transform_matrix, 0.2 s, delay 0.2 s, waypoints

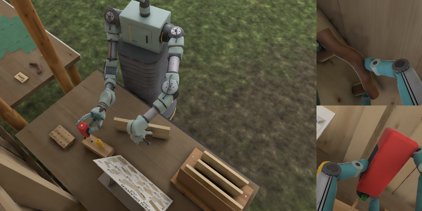R 747 -3 995, 100 8 5, 9 -99 -6, 76, tips 0 -9 143, 56 40 150, -45 40 151. L 616 240 838, -15 -3 -99, 96 22 -15, 90, tips 0 -2 139, 64 -46 146, -64 -45 146. Base. Camera 1077 547 2141, -48 -20 -86, -41 91 2
right matrix: -0.042 0.086 0.995 0.747 -0.059 -0.995 0.083 -0.003 0.997 -0.055 0.046 0.995; gripper: 0.076; thumb: 0.000 -0.009 0.143; index: 0.056 0.040 0.150; middle: -0.045 0.040 0.151
left matrix: -0.220 0.964 -0.146 0.616 0.976 0.218 -0.033 0.240 0.000 -0.150 -0.989 0.838; gripper: 0.090; thumb: 0.000 -0.002 0.139; index: 0.064 -0.046 0.146; middle: -0.064 -0.045 0.146
base: 0.000 0.000 0.000

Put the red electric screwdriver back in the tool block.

right matrix: -0.044 0.066 0.997 0.748 -0.054 -0.997 0.064 -0.003 0.998 -0.051 0.047 0.994; gripper: 0.061; thumb: 0.000 0.023 0.117; index: 0.038 0.016 0.152; middle: -0.028 0.010 0.150
left matrix: -0.217 0.966 -0.138 0.616 0.976 0.215 -0.030 0.240 0.000 -0.141 -0.990 0.836; gripper: 0.075; thumb: 0.000 -0.030 0.110; index: 0.042 -0.020 0.151; middle: -0.038 -0.018 0.151
base: 0.000 0.001 0.000
